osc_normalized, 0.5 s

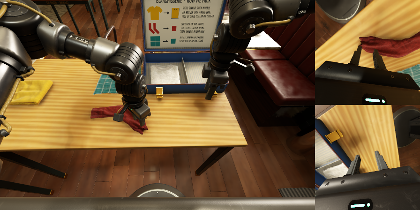R 491 -199 173, 0 1 -100, -99 16 1, 43. L 427 79 65, 0 -1 -100, 71 70 0, 34. Base. Head 0 52. Camera 125 -1 559, 61 0 -79, 0 -100 0

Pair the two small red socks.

[0.000, 0.000, 0.000, 0.000, 0.000, 0.000, 0.22, 0.019, 0.038, -0.222, 0.014, 0.002, 0.016, 0.33, 0.000, 0.000, 0.000, 0.000, 0.000]
